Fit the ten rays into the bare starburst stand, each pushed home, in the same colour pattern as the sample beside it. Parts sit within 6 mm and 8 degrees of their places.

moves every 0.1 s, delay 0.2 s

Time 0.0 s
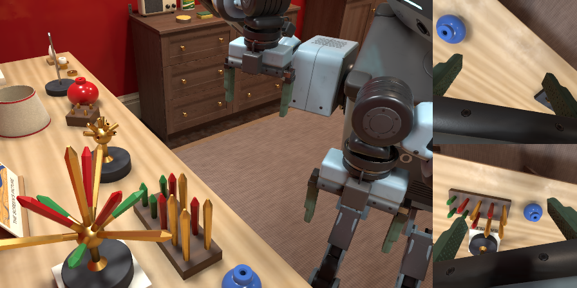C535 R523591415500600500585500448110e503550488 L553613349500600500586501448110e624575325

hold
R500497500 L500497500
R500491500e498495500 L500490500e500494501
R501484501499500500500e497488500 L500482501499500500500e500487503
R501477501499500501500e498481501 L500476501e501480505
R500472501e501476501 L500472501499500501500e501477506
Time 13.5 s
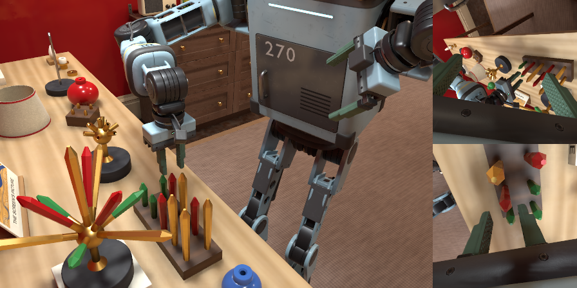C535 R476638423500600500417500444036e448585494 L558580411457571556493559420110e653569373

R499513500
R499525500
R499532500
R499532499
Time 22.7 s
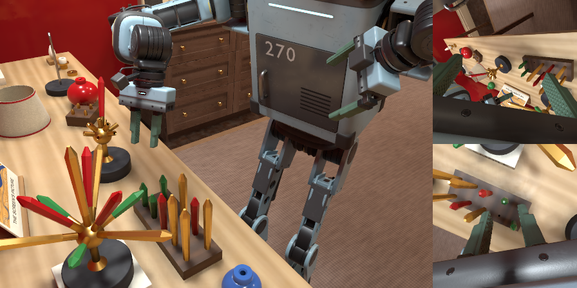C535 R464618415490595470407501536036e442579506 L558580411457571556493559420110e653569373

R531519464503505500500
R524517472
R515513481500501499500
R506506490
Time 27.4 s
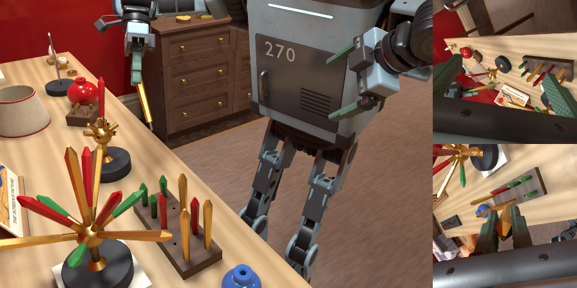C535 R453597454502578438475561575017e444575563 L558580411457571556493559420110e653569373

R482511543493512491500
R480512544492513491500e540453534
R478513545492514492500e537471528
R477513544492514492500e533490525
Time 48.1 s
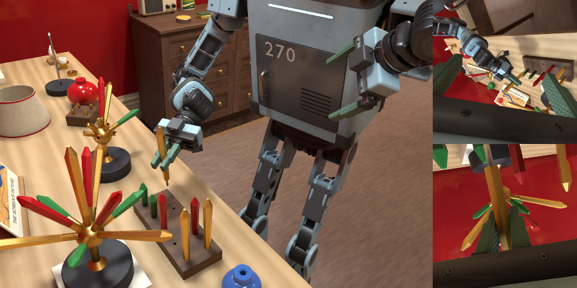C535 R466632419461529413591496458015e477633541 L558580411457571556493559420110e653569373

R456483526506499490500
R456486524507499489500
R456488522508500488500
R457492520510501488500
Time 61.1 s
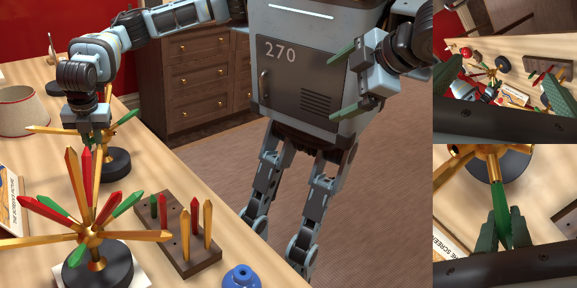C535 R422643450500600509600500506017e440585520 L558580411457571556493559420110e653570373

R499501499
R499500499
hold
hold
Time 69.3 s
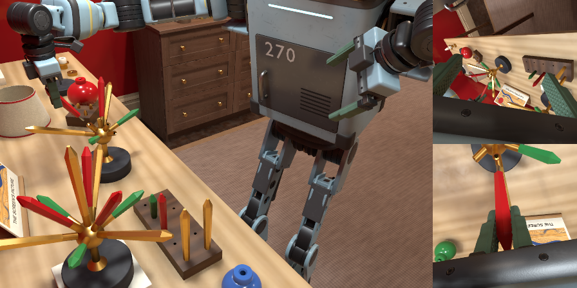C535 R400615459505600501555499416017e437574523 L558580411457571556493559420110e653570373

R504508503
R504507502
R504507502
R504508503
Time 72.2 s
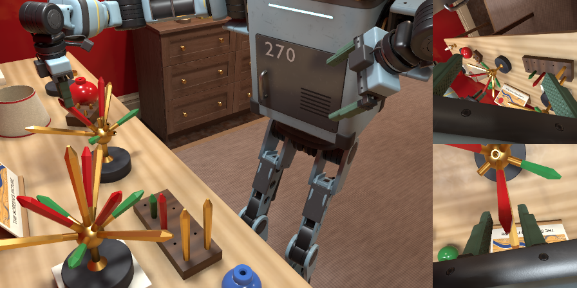C535 R406614463505600502554499416036e437574529 L558580411457571556493559420110e653569373

R539508479489491508500
R539513473488491509500
R538517471488491510500e502510503
R536519470488490510500e502511499
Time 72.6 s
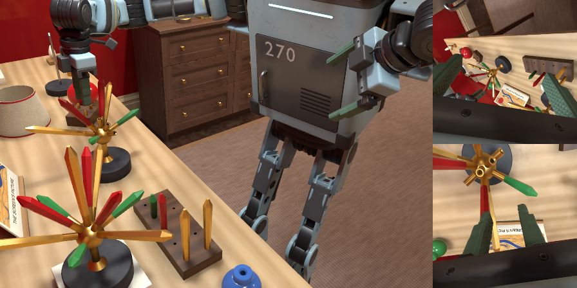C535 R420613458495599491562496422036e438576536 L558580411457571556493559420110e653569373

R535520470488490509500e503514496
R534522471488491509500
R534523472488491510500
R534525472488490510500
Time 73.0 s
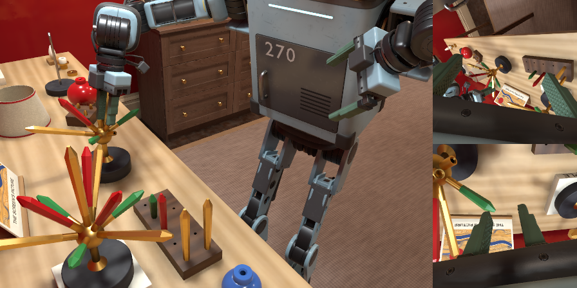C535 R435621445482594472574494432036e439582536 L558580411457571556493559420110e653569373

R534527473488490509500
R534529475488491509500
R533530476489492509500
R531532478490492509500e513527489
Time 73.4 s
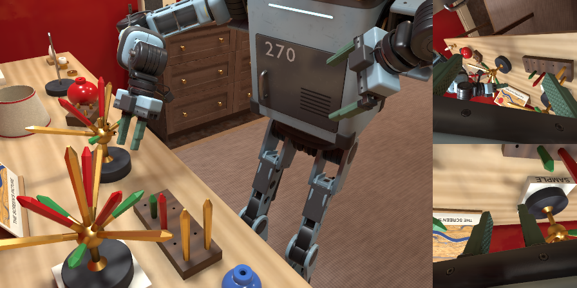C535 R450632432474585454583495445036e442591532 L558580411457571556493559420110e653569373

R529533482491493508500e514526490
R522528487494496505500e513521493
R514519493497498502500e509514495
R506509497
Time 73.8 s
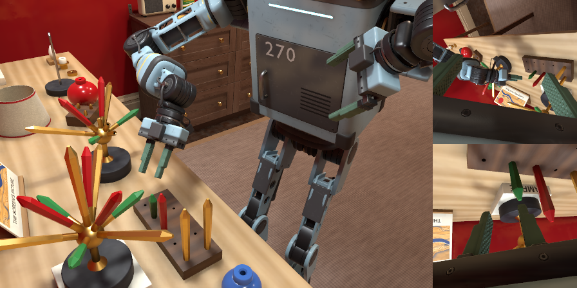C535 R463646423470573439589499455036e447604526 L558580411457571556493559420110e653569373

hold
hold
R499500500
R499502499
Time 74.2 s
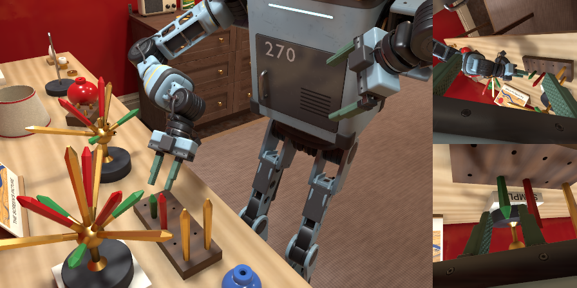C535 R467651421470571436590500457036e450607525 L558580411457571556493559420110e653569373

R496510491
R492519483
R490523479
R490523479
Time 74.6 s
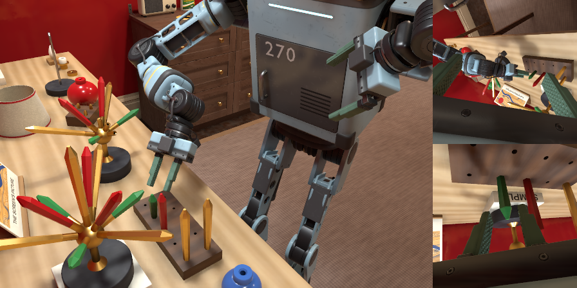C535 R466653419470571436590500457036e450608524 L558580411457571556493559420110e653569373

R493518484
R496512490
R498505496
R499501499
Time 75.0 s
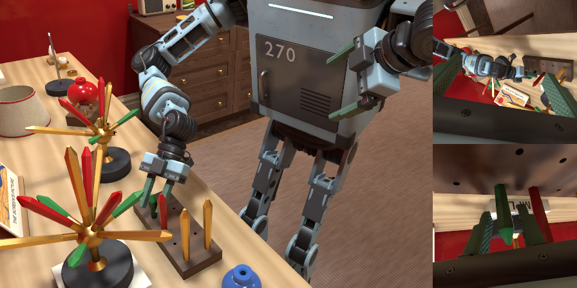C535 R462662411470571436590499457036e454611518 L558580411457571556493559420110e653569373

hold
hold
R500500500500500500464
hold
hold
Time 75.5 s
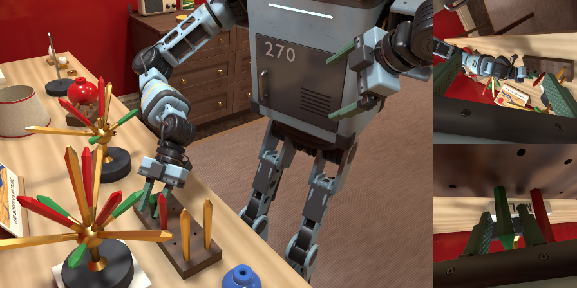C535 R462663410470571436590499457036e454612517 L558580411457571556493559420110e653569373

hold
hold
hold
R500495500
R500487500
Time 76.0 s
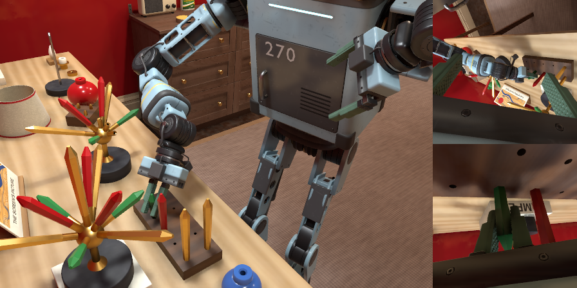C535 R462663410470571436590500457017e454612517 L558580411457571556493559420110e653569373

R500474502e491487501
R500462506500500499500e487482503
R497455512500501497500e485479510
R492455519499502495500e484478519
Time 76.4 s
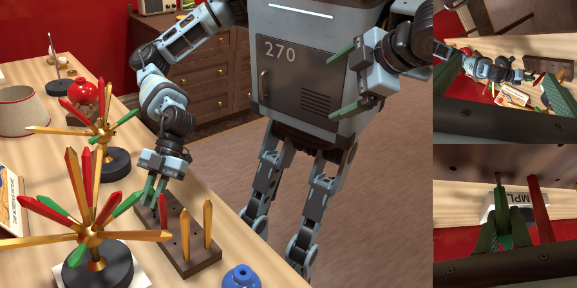C535 R462655410470571436590499457017e452609517 L558580411457571556493559420110e653569373

R487457525499503493500e484476526
R484461528499504491500e485476531
R480462529498505489500e487474535
R478465530498505487500
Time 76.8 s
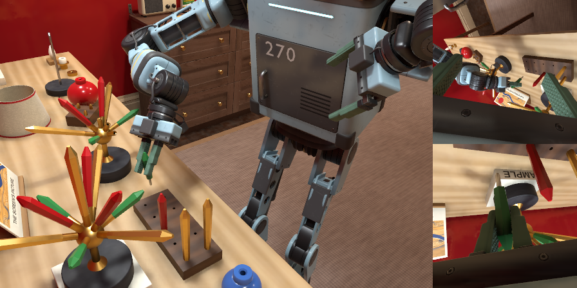C535 R458636419474572436588491454017e446600525 L558580411457571556493559420110e653569373

R475467530497505486500
R474470531497506486500
R472472532497506486500
R471474532498507485500
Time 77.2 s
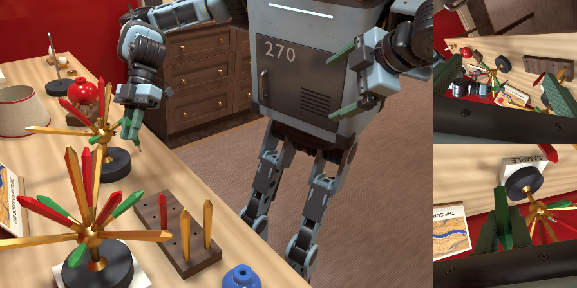C535 R448621433483574435581472448017e441588541 L558580411457571556493559420110e653569373

R469477532498507484500
R468480533497507484500
R467483533497507483500
R466486533497507483500
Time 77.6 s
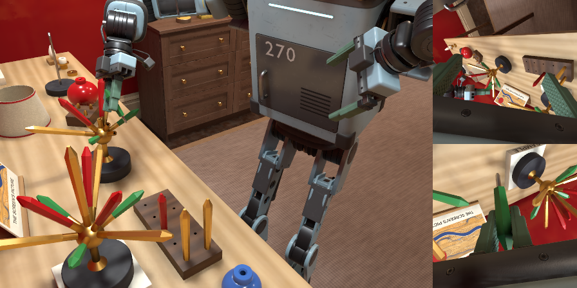C535 R436610447493574433567453442017e443577559 L558580411457571556493559420110e653569373

R466490532497507483500
R465494531497507483500
R465499530497507484500
R463504530497507484500
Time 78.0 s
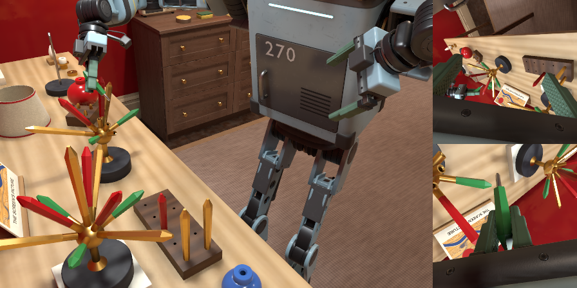C535 R421604462503570429546436439017e447570571 L558580411457571556493559420110e653569373

R463511529497506484500
R465519527497506485500
R468528523498506487500
R472536518498505490500
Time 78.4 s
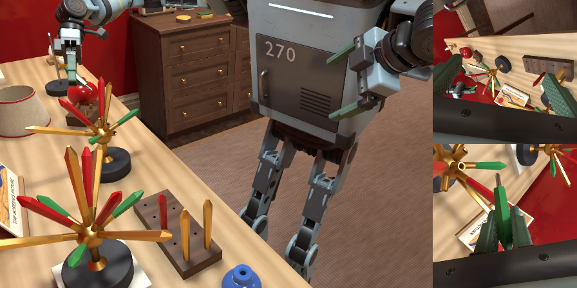C535 R405607475513564424523424439017e449568574 L558580411457571556493559420110e653569373

R479543512499503493500e493516484
R486548506e494518483
R491542501500501499500
R497533499
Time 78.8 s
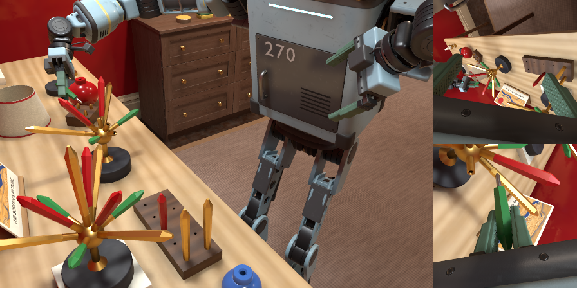C535 R394623482517560422509420441017e447575569 L558580411457571556493559420110e653569373

R500519498
R501508499
hold
hold
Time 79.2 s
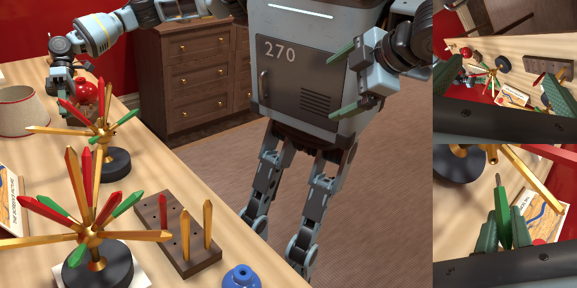C535 R392636481516560422508420441017e446581564 L558580411457571556493559420110e653569373

R504502498
R507504496500499501500
R508504496
R508503497
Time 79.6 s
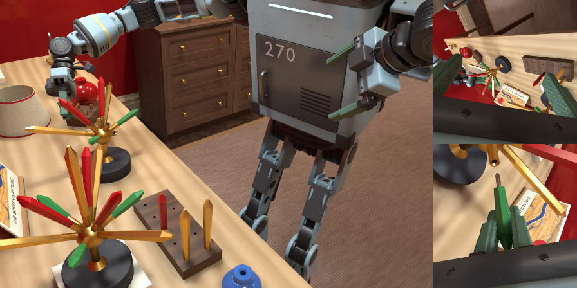C535 R393636481516560422509420440017e446581565 L558580411457571556493559420110e653569373

R507503497
R507503496
R508504496
R508504496
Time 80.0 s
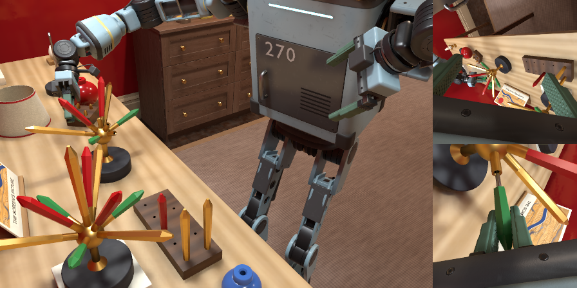C535 R397638479516560422510420440017e447581566 L558580411457571556493559420110e653569373

R510504495
R511505494
R511506494
R511505494
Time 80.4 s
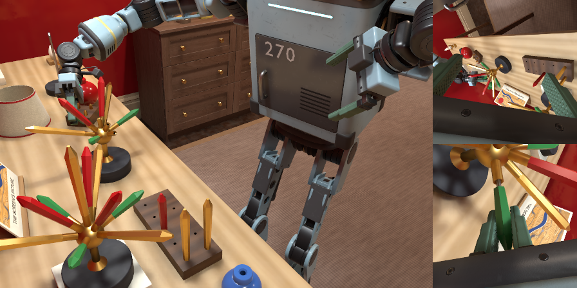C535 R399639478516560422510420440017e447581567 L558580412457571556493559420110e653569373

R508504496
R506503497
R503501498
R500500500
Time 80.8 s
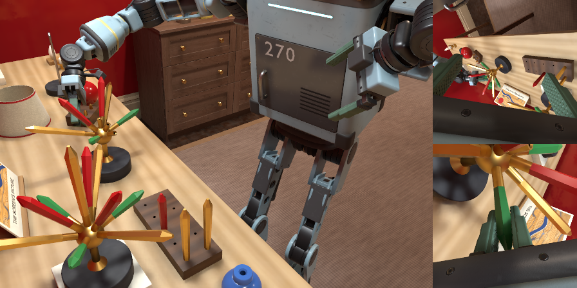C535 R401640477515560422509420440017e448581568 L558580412457571556493559420110e653569373

R499499500
hold
R499499500
hold
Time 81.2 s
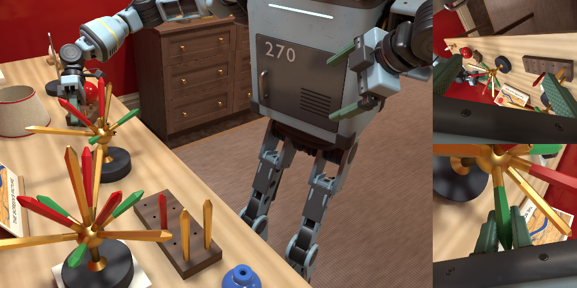C535 R401640477516560422510420440017e447581567 L558580411457571556493559420110e653569373

R499499500499500500519
hold
hold
hold
R500500502
